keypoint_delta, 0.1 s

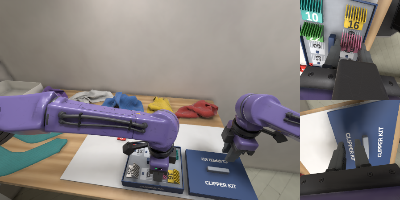R 278 429 261, 0 100 0, -13 0 -99, 23. L 28 446 214, 0 100 0, -12 0 -99, 40. Base. Camera 521, 0 59 81, 100 0 0

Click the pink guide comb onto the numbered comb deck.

R500500500 L500506500501500510499500490 B500500500
